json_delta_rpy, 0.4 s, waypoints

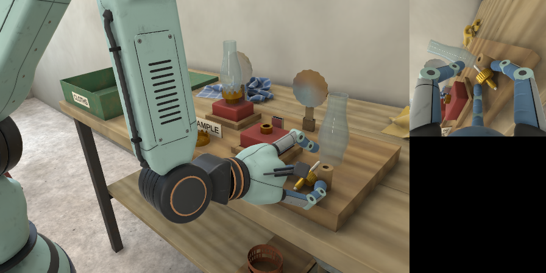R 423 -230 73, 96 -5 -28, -28 1 -96, 56, tips 0 -36 147, 31 18 147, -31 18 147. Base. Camera 47 -516 370, 48 76 -44, 82 -56 -8

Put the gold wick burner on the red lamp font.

{"arm": {"position": {"x": -0.1, "y": 0.0, "z": 0.2}, "grip": 0.30, "thumb": {"thumb_x": 0.0, "thumb_y": 9.5, "thumb_z": 0.0}, "index": {"index_x": -4.4, "index_y": -2.6, "index_z": -0.2}, "middle": {"middle_x": 6.2, "middle_y": -3.7, "middle_z": 0.0}}, "base": {"forward": 0.0, "left": -0.2, "turn_left": 0.0}}
